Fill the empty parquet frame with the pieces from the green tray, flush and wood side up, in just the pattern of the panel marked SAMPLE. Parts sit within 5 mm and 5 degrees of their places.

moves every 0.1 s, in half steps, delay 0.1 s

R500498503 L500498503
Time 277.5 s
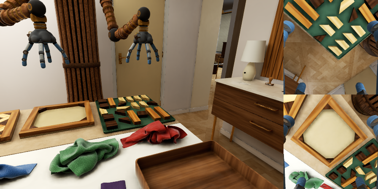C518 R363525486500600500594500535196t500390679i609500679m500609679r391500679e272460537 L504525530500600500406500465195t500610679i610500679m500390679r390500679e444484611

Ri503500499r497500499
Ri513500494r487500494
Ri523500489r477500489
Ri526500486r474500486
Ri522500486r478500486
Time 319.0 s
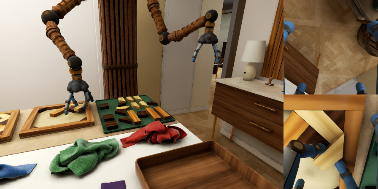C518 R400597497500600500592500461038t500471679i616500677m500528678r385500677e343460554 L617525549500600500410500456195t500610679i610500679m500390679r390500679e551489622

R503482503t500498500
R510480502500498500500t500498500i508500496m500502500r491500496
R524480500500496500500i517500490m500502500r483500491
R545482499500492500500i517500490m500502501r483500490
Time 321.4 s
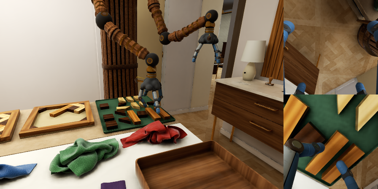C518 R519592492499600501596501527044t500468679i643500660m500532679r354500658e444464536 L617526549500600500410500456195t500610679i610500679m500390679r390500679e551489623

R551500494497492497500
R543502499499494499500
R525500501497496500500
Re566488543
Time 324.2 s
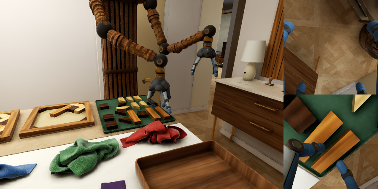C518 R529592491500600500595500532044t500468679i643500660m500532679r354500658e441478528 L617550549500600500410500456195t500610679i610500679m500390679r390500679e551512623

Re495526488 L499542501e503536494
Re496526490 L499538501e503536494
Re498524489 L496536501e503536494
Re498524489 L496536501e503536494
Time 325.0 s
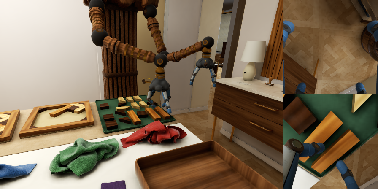C518 R529592491500600500595500532044t500468679i643500660m500532679r354500658e434490522 L617568549500600500410500456195t500610679i610500679m500390679r390500679e551530623

Re500524492 L497530503e505534493
Re500524492 L497528503e505534493
Re500520492 L499526501e505530493
Re503516494 L499522501e505524493
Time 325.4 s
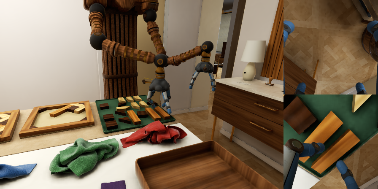C518 R529593491500600500595500532044t500468679i643500660m500532679r354500658e432495520 L617575549500600500410500457195t500610679i610500679m500390679r390500679e551538623

Re506514497 L499518501e503518494
Re506510497 L499514501e503512494
L497512500e503508494
R497500500 L497508500e504506496
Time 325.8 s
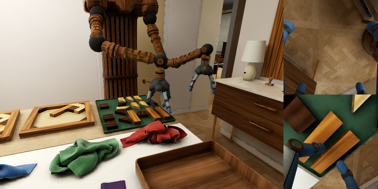C518 R529592491500600500595500532044t500468679i643500660m500532679r354500658e431498518 L617579549500600500410500456195t500610679i610500679m500390679r390500679e551543623

hold
hold
hold
L497500503
hold
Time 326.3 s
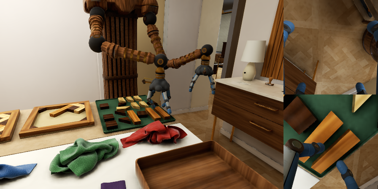C518 R529593491500600500595500532044t500468679i643500660m500532679r354500658e430499518 L617580549500600500410500456195t500610679i610500679m500390679r390500679e551544623

hold
R503502503500498500500
R508506500
R516510499500498500500
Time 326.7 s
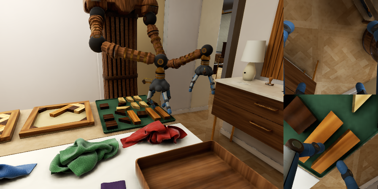C518 R530593491500600500594500533044t500468679i643500660m500532679r354500658e431499518 L617580549500600500410500456195t500610679i610500679m500390679r390500679e551544623

R521512500500496500500
R517508501
R507502502499498499500
hold
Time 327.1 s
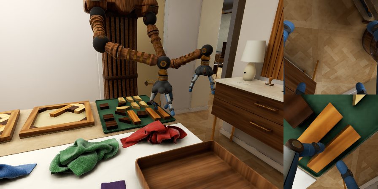C518 R534595490500600501594500535044t500468679i643500660m500532679r354500658e437499519 L617580549500600500410500456195t500610679i610500679m500390679r390500679e551544623

R497498500
hold
hold
hold
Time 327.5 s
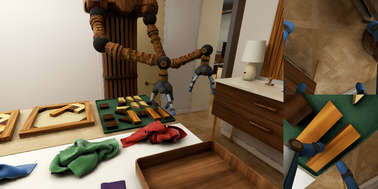C518 R534596490500600500593500536044t500468679i643500660m500532679r354500658e437499519 L617580549500600500410500456195t500610679i610500679m500390679r390500679e551544623

hold
R496498501
R494498503
R496498501 L499498501
hold
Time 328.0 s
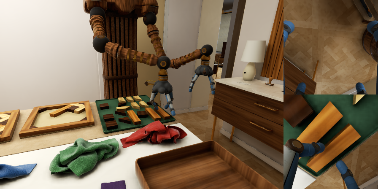C518 R534596490500600500593500535044t500468679i643500660m500532679r354500658e436499519 L617580549500600500410500456195t500610679i610500679m500390679r390500679e551544623

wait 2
R500502503
R500506503
R500506503
R500508503
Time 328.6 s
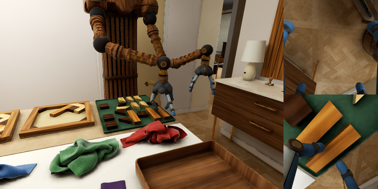C518 R534596490500600500593500536044t500468679i643500660m500532679r354500658e437500520 L617580549500600500410500456195t500610679i610500679m500390679r390500679e551544623

R500514503
R497520503
R497518503
R499512501
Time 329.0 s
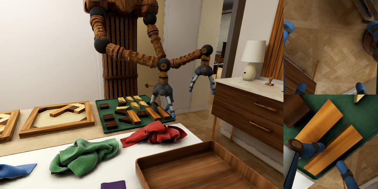C518 R535600491500600500593500535044t500468679i643500660m500532679r354500658e438501521 L617580549500600500410500456195t500610679i610500679m500390679r390500679e551544623

R499504501
hold
hold
Rt500505500i503500497m500495500
hold
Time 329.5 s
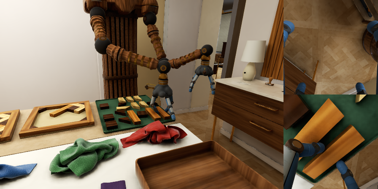C518 R535602491500600500593500535044t500468679i643500660m500532679r354500658e438502522 L617580549500600500410500456195t500610679i610500679m500390679r390500679e551544623

Rt500505500m500495500
Rt500501499i503500497m500497498
Rt500505497i501500499m500491495r502500502
Rt500510494i497500503m500485492r507500506
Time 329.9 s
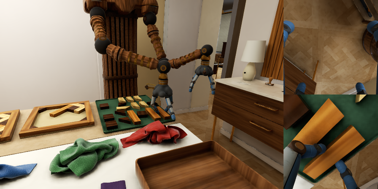C518 R535602491500600500593500535037t500472679i643500661m500528679r354500658e438502522 L617580549500600500410500456195t500610679i610500679m500390679r390500679e551544623

R499494501t500512494i493500505m500484492r510500508
R497484503i492500506r509500507
R497474503i492500506r508500506
R499466501i492500505r508500506
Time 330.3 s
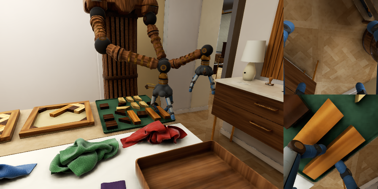C518 R535600491500600500593500535034t500473678i636500666m500527678r363500665e438502521 L617581549500600500410500456195t500610679i610500679m500390679r390500679e551544623

R493464501i492500505r508500505e498482489
R482468501500498500500r508500505
R465474497500494500500i493500504r505500503
R446480498501492501500r506500503
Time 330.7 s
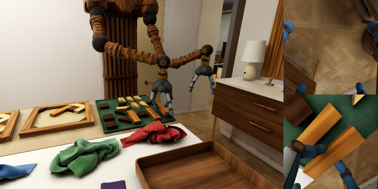C518 R533593491500600499593500536034t500473678i627500672m500527678r372500671e434499518 L617581549500600500410500456195t500610679i610500679m500390679r390500679e551544623

R427484497501488501500
R408490497500484500500i496500502r504500502e416500488
R394494497501484499500r504500502e403500491
R387496495503482500500e401500498
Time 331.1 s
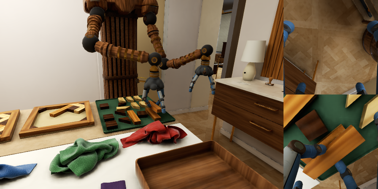C518 R518590490500600499590500545034t500473678i622500675m500527678r378500674e418499516 L617581549500600500410500456195t500610679i610500679m500390679r390500679e551544623

R387500495501482501500i498500501r504500502e404498504
R387500495501482501500e406496507
R387498495501482501500e407494511
R387498495501482501500e410490514
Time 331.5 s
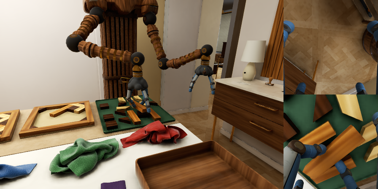C518 R493590488501600499582500557034t500473678i619500676m500527678r382500676e393498516 L617580549500600500410500456195t500610679i610500679m500390679r390500679e551544623

R387498495501480501500e413486517
R387498495501482501500e416484520
R390498495501482501500e420482525
R390498495501482501500e422480528
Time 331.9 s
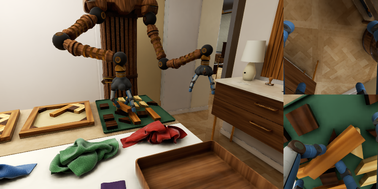C518 R468590486501600499573500568034t500473678i619500676m500527678r382500677e371496521 L617580549500600500410500456195t500610679i610500679m500390679r390500679e551544623

R388498496501482501500e424478529
R388498496501482501500e426476532
R390498495501482501500e429474535
R390498495500482500500e433474537
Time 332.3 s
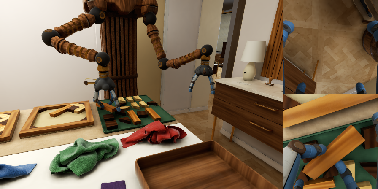C518 R442590485500600500562500578034t500473678i619500676m500527678r382500677e352490529 L617580549500600500410500456195t500610679i610500679m500390679r390500679e551544623

R390496498501482501500e436474540
R390496498501482501500e442472540
R393498495501484501500e447472537
R400500497500484500500e454476536
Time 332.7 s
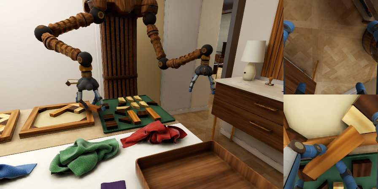C518 R417590483500600500550500586034t500473678i619500676m500527678r382500677e336484539 L617580549500600500410500456195t500610679i610500679m500390679r390500679e551544623

R414504498499486501500e463480531
R432506497499490501500
R453508499501492501500
R473510500
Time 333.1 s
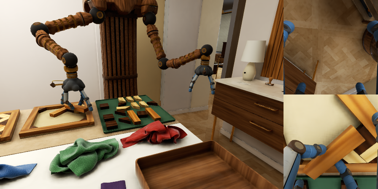C518 R398592482500600500541500591034t500473678i619500676m500527678r382500677e326480547 L617580549500600500410500456195t500610679i610500679m500390679r390500679e551544623

R487510501
R497502503499500501500
hold
hold
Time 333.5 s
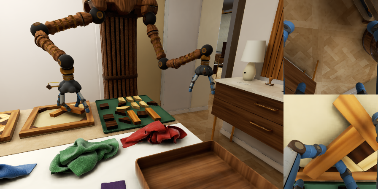C518 R394594482500600500539500592034t500473678i619500676m500527678r382500677e325480548 L617580549500600500410500456195t500610679i610500679m500390679r390500679e551544622

hold
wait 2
R503498503
hold
R503496503
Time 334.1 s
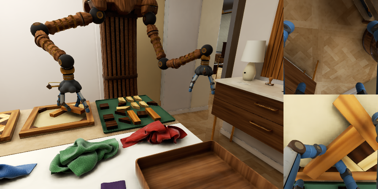C518 R394594482500600500539500592034t500473678i619500676m500527678r382500677e325480548 L617580549500600500410500456195t500610679i610500679m500390679r390500679e551544622

R503496503
hold
hold
R500502503499498499500
R500508503
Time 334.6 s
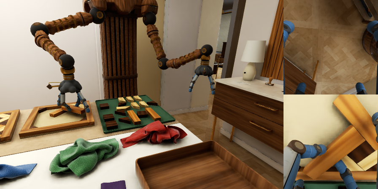C518 R394594482500600500539500592034t500473678i619500676m500527678r382500677e325480548 L617580549500600500410500456195t500610679i610500679m500390679r390500679e551544623

R500510503
R503508503
R501506504
R500504506
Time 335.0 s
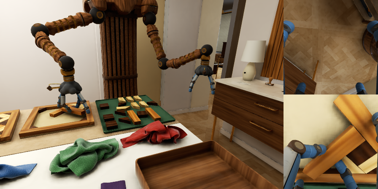C518 R394596482500600500538500592034t500473678i619500676m500527678r382500677e326482548 L617580549500600500410500456195t500610679i610500679m500390679r390500679e551544623

R500500508
R501498507
R501498504
R501498504
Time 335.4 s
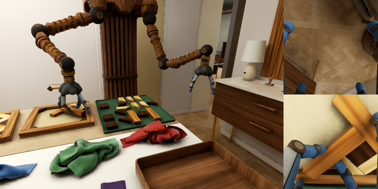C518 R394597483500600500538500592034t500473678i619500676m500527678r382500677e325482549 L617580549500600500410500456195t500610679i610500679m500390679r390500679e551544622

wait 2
R503498503t500508496i499500500m500489495r501500500
R503500503t500503499m500496499
R501498501t500499500i501500500m500501500r499500500
R501494501t500499500i501500500m500501500r499500500
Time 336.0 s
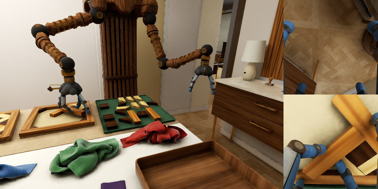C518 R394598483500600500538500592036t500472678i618500676m500527678r383500677e325482549 L617580549500600500410500456195t500610679i610500679m500390679r390500679e551544622

R503486503t500498499m500502499
R501480504
R508480509t500498500i512500493m500503500r488500493
R518482516500504500500t500498501i515500491m500503501r484500490
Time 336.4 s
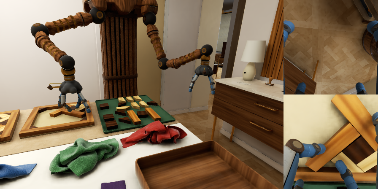C518 R395595483500600500538500592039t500470677i619500676m500529677r382500677e325481549 L617580549500600500410500456195t500610679i610500679m500390679r390500679e551544623

R536484527501508501500t500498501i516500490r483500490
R552486539501512501500i514500490r484500489
R571490554500516500500i512500490r487500490
R585494563500520500500i510500492r493500494
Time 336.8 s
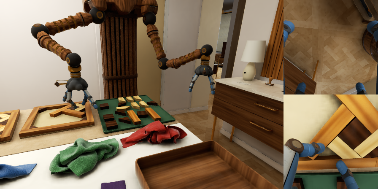C518 R404592490500600500545500589044t500468678i637500665m500531678r361500664e326482548 L617580549500600500410500456195t500610679i610500679m500390679r390500679e551544623

R593496569500522500500r495500496e532534482
R596498572500522500500i503500497r495500496
R596500572500522500500r495500496
R596498572501522499500i500500499
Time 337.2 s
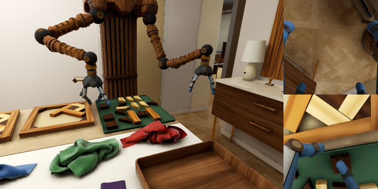C518 R424591506500600499560501580044t500468678i644500659m500531678r356500659e331489546 L617580549500600500410500456195t500610679i610500679m500390679r390500679e551544623

R596498572501522499500i505500496
R596498572500522500500i505500496
R596498572501522501500
R595498571501522501500
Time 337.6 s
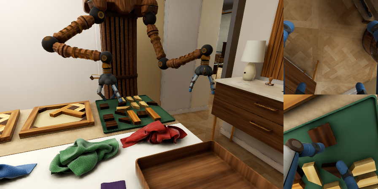C518 R446591521500600500573500568044t500468678i645500659m500531678r354500658e343502543 L617580549500600500410500456195t500610679i610500679m500390679r390500679e551544623

R595500571500522500500
R596500572499522499500
R596498572499520499500
R595498571500520500500
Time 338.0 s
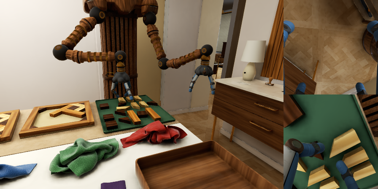C518 R467591537500600500584500554044t500468678i646500658m500531678r354500658e361515540 L617580549500600500410500456195t500610679i610500679m500390679r390500679e551544623

R589502568500520500500
R581504562500520500500
R566508551499516499500
R549512539499512499500
